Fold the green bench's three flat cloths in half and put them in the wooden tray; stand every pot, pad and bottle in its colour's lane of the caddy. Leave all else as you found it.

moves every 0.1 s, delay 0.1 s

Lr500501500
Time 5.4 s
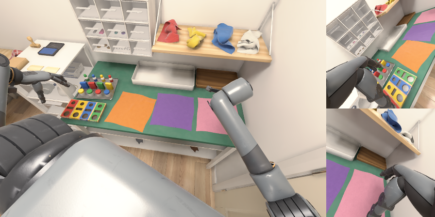C556 R572635348500600499551501586096t517487622i529606624m506607625r482607621e582607242 L375622353500600500449500414096t517513622i529394624m506393625r482393621e397592255

L505500500
R501500500 L512500501
Rt500503501i500499501m500499500r500498500 L521501502t500498501i500501501m500501500r500501500
R502500500500499500500t500509503i500495502m500497501r500496500 L531503503500499500500t500491503i500505502m500503501r500503500
R502500501t500502501i500499501m500498500 L539503503t500497501i500501501m500502500
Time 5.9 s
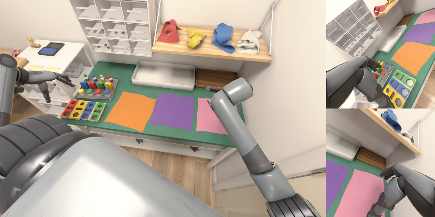C556 R572635348500600499551501586096t517490623i529604624m506606625r482605621e582607242 L384623354499600500449500414096t517510623i529396624m506394625r482395621e399594253

R503499501500499500500t500510502i500494502m500495500r500497500 L545503504500499500500t500490502i500505502m500505500r500503500
R502499500500499500500t500499500i500498501m500499500 L546503505500499500500t500501500i500502501m500501500
R502500500500499500500t500502500r500497500 L546503504500499499500t500498500r500503500
R502500501500499500500t500509502i500496501m500498500 L546503504500499499500t500493501i500503501m500501500
R502499501500498500500t500499500i500500499m500500499r500497500 L547504504500499500500t500499500i500500499m500499500r500503500
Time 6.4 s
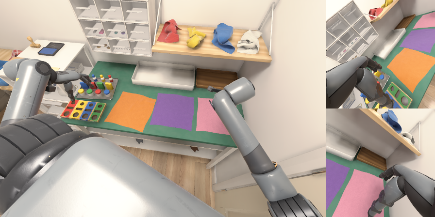C556 R573635349500600499549501587088t517496624i528598626m506603625r483600621e583607242 L409625357500600500451500413088t517503624i528401626m506397625r483400621e404599251

R502499501t500507502i500497501m500497500 L547504505500499500500t500491502i500503501m500503500
R503500501t500494498i500504498m500498500r500498500 L546503505t500503499i500498499m500502500r500502500
R502500501500499500500t500499499i500502498m500495500r500497500 L546503504500499500500t500502499i500499499m500504500r500503500
R502500500t500498498m500495500 L546504504t500503498m500504499
R502499500501499500500t500502499i500498499m500495500r500497500 L546504504500499499500t500500499i500502499m500504500r500503500
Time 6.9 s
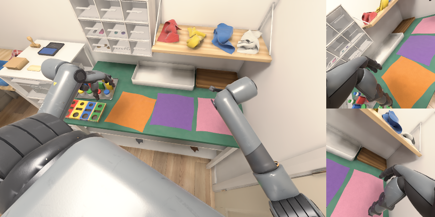C556 R574635349500600499547501588083t517497624i528597625m506598625r483596621e584607242 L435627360499600500453500412084t517502624i528402625m506401625r483403621e408604255

R502500500t500506501i500497501m500498500r500496500 L546503504500499499500t500498500m500505500r500503500
R502500501500499500500t500517501i499490501m500495500 L546503504500499500500t500497500i500503499m500505500r500503500
R502500501500498500500t500502500i500499500m500499500r500497500 L547503504500499500500t500496500i500501500m500501500r500504500
R502499501t500507500i500496500m500497500r500498500 L547503505500499500500t500486501i500507501m500503500e517512518
R502500500500499500500t500495499i500502499m500497500r500498500 L546504505500499500500t500499500i500504500m500503500e519512519
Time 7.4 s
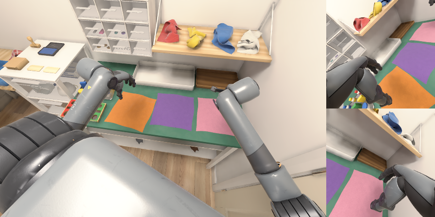C556 R575634349500600500545500589069t517506624i528592625m506593625r483592621e584606242 L461629363500600500455500411073t517496624i528407625m506406625r483408621e415609264

R502500500500499500500t500498499i500498499m500496500r500497500 L546504504500499500500t500500499i500504500m500505500r500502500
R503500501500499500500t500499500i500501500m500499500r500496500 L546503504t500501500i500499500m500501500r500504500
R503499501500499500500t500512500i500494501m500496500 L546503504500499499500t500488500i500505501m500503500
R502499501500499500500t500501500i500498500m500499500r500497500 L546504504t500497500i500501500m500501500r500504500
R501499501500499500500t500508500i500493500m500497500 L546503504500499500500t500490500i500506500m500504500
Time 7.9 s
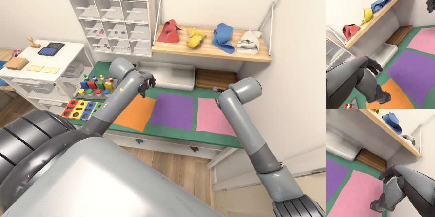C556 R577634350500600500543500590060t517511624i527587625m506588625r484587621e585606242 L486631365500600500457500410060t517488624i527413626m506411625r484413621e426614276

R502500500500499500500t500497499i500502499m500497500r500498500 L546503504t500503499i500498499
R502500500500499500500t500499500i500497500m500496500r500497500 L546503504500499500500t500502500i500502500m500505500r500502500
R502500501500498500500t500504500i500497500r500496500 L547503504t500501500i500499500m500501500r500504500
R502499501t500501500i500498500m500498500r500498500 L547503504501499499500t500491500i500505500m500502500
R502499501500499500500t500504500i500498500m500498500r500497500 L546504504t500499500i500503500m500503500
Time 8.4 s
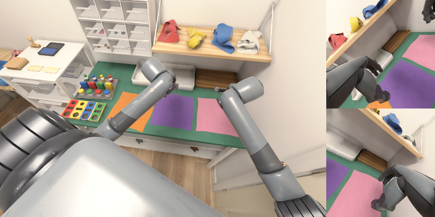C556 R578634350500600500541500591054t517513624i527584625m506584625r484583621e586606242 L512632368500600500459500409056t517487624i527414625m506415625r484417621e442617287

R502499501t501512498i499493499m500495499 L543503504500499500500t500501500i500503500m500504500r500502500
R502500500500499500500t500501500i500499500m500499500r500497500 L540502504500499500500t500498500m500501500r500502500
R501500500t500506500i500495500m500496500 L533502503t500491499i500504500m500501500
R501499500t499494500i500501500m500499500r500499500 L523502502500499499500t500501500i500502500m500502500
Rm500499500 L512501501t500498500i500503500m500503500
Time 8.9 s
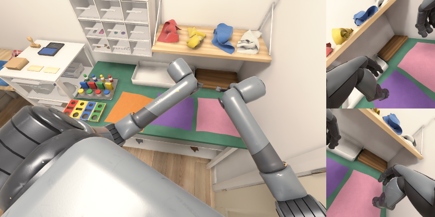C556 R578634351500600500540500592044t517519624i526579625m506580624r484580621e586605242 L531634370500600500461500408046t517481623i527419625m506419625r484420621e455616294

Rt500495500i500501500 L504500500t500505500i500501500m500501500
hold
hold
hold
B500500506
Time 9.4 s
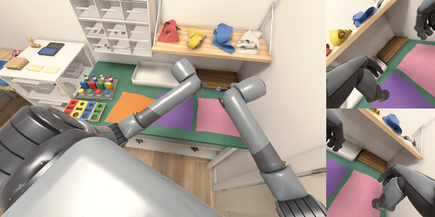C556 R579634351500600500540500592050t517514624i527580625m506580624r484580621e586605242 L533634370500600500461500408050t517486623i527420625m506420625r484420621e457616294

B500500520
R499500500 B500500538
R497500501500499500500 L498500501 B500500553
L497500501500500500500 B500500561
R498500501 B500500560
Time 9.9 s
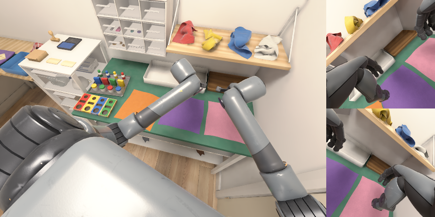C556 R578634351500600500539500592050t517514624i527580625m506580624r484580621e586605242 L532634370500600500461500408050t517486623i527420625m506420625r484420621e456616294

B500500552
B500500538
R502499499 B500500519
L502500499
R503500499 L503500499
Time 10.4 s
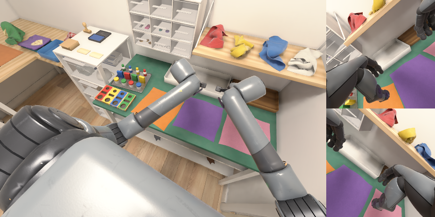C556 R579634351500600500539500592050t517514624i527580625m506580624r484580621e587605242 L533634370500600500461500408050t517486623i527420625m506420625r484420621e457616294

hold
R500500499
hold
hold
hold
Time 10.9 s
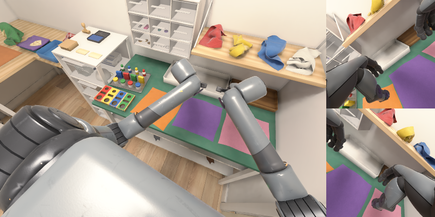C556 R579634351500600500539500592050t517514624i527580625m506580624r484580621e587605242 L533634370500600500461500408050t517486623i527420625m506420625r484420621e457616294

hold
R500502500 L500502500
R500507500e500507500 L500507500e500507500
R499514500e500515500 L500514500e500515500
R500520500e500520500 L500520500e500520500
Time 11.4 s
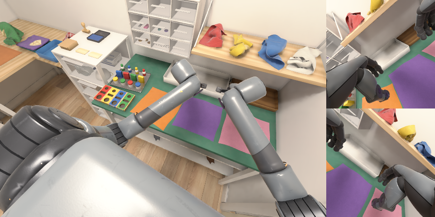C556 R579635351500600500539500592050t517514624i527580625m506580624r484580621e587605242 L533634370500600500461500408050t517486623i527420625m506420625r484420621e457616295

R500524500e500521499 L500524500e499521499
R500525500e499522499 L500526500e499521498
R500522500e499521500 L500522500e500521499
R500520500e500520500 L500519499e500520500
R500519500e500520500 L500519500e500520500
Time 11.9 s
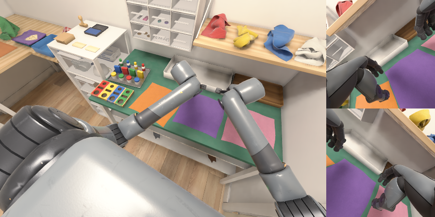C556 R579636351500600500539500592050t517514624i527580625m506580624r484580621e586606241 L533636370500600500461500408050t517486623i527420625m506420625r484420621e456616294

R500519500e500520500 L500520500e500520500
R500519500e500520500 L500519500e500520500
R500519499e501520500 L500519500e500520500
R500520499e501520499 L500520500e500520500
R500520500e500520500 L500520500e500520500
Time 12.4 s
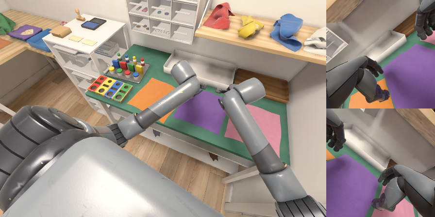C556 R579636350500600500539500592050t517514624i527580625m506580624r484580621e586606241 L533636370500600500461500408050t517486623i527420625m506420625r484420621e456616294

R500519500e500520500 L500518500e500520501
R500514500e501519501 L500515500e501520502
R500508500e501514501 L500508500e501514502
hold
hold
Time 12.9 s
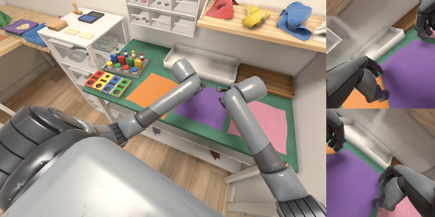C556 R579634351500600500539500592050t517514624i527580625m506580624r484580621e586605241 L533634370500600500461500408050t517486623i527420625m506420625r484420621e457616295

hold
hold
hold
R500504500 L500504500
R500508500 L501508499
R499513500 L502514499
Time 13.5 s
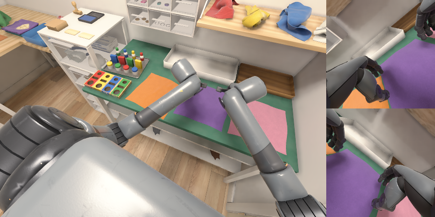C556 R579635351500600500539500592050t517514624i527580625m506580624r484580621e586606241 L533635370500600500461500408050t517486623i527420625m506420625r484420621e457616294

R499517500 L503518500
R499519499 L503519500
R499518500500501500500 L503517500
R500514500 L502513500
R500509500 L501510500
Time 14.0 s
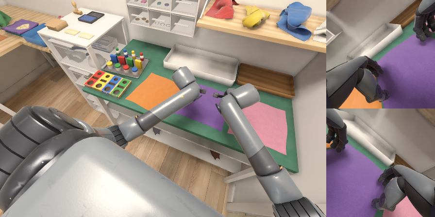C556 R578644351500600500540500592050t517514624i527580625m506580624r484580621e584607240 L534644370500600500461500408050t517486623i527420625m506420625r484420621e457617292

R500505500 L501505499
hold
hold
hold
L500501500
R500502499 L500502500
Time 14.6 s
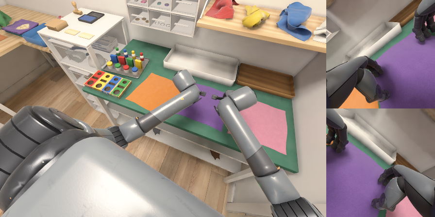C556 R578646351500600500540500592050t517514624i527580625m506580624r484580621e584608240 L535646370500600500461500408050t517486623i527420625m506420625r484420621e457617292

R500503499 L500503500
R500504500 L500503500
R500503500 L500503500
R500503500 L500504500
R500503500 L500504500
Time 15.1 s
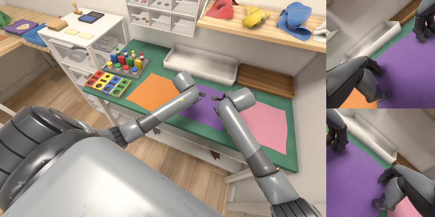C556 R578648350500600500540500592050t517514624i527580625m506580624r484580621e584608240 L535648370500600500461500408050t517486623i527420625m506420625r484420621e457617292

R500504500 L499504499
R500504500
R500504500 L500504500
R500504501 Li500500499
R500504501
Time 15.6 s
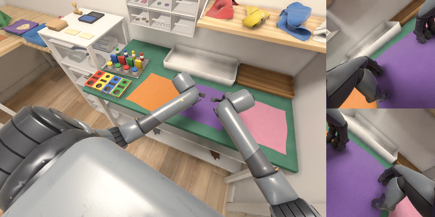C556 R578649351500600500540500592050t517513624i527580625m506580624r484580621e584608240 L535648371501600501461501408050t517486623i527420625m506420624r484420621e457617292

R500504500
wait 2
R500504500499500501500
Li500500501m500500501
R500504500499500501500 L500505500500501500500t500501500
hold
